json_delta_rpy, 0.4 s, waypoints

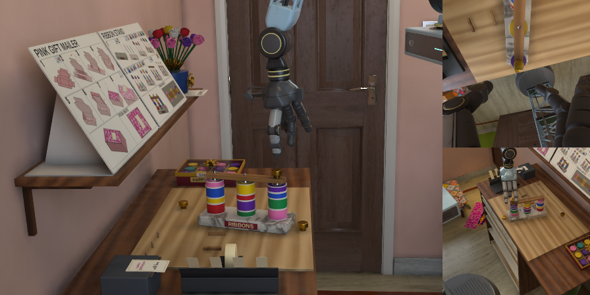R 568 81 263, -6 1 -100, -46 -89 2, 87, tips 0 -60 176, 30 122 160, 0 50 178, -30 125 157. Camera 799 1703 680, -3 -97 -25, -100 5 -4

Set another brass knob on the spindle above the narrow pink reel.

{"arm": {"position": {"x": -10.6, "y": 4.1, "z": 1.4}, "rotation": {"roll": 0.1, "pitch": 1.5, "yaw": 32.7}, "grip": 0.45, "thumb": {"thumb_x": 0.0, "thumb_y": 9.9, "thumb_z": -0.5}, "index": {"index_x": 0.0, "index_y": 1.0, "index_z": -1.0}, "middle": {"middle_x": 0.0, "middle_y": -13.8, "middle_z": -1.0}, "ring": {"ring_x": 0.0, "ring_y": -3.0, "ring_z": 3.0}}}
